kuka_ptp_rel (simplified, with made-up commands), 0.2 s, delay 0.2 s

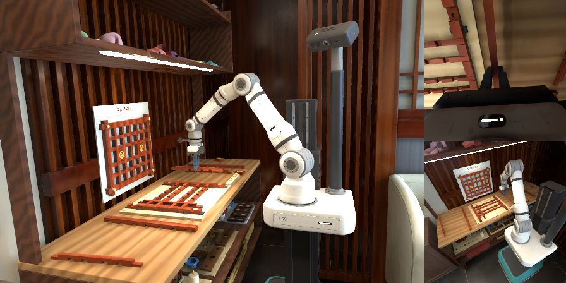R joints 106 29 97 0 53 -19, -95 -530 76, -1 -1 -100, -100 -5 1, 13. Torso joints 401. Base. Camera 1335 142 455, -92 -37 -15, -37 93 -5

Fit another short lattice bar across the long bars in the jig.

PTP_REL {A1 -4.51, A2 -1.34, A3 2.84, A4 -0.02, A5 -1.50, A6 4.53}
GRIP(0.0)
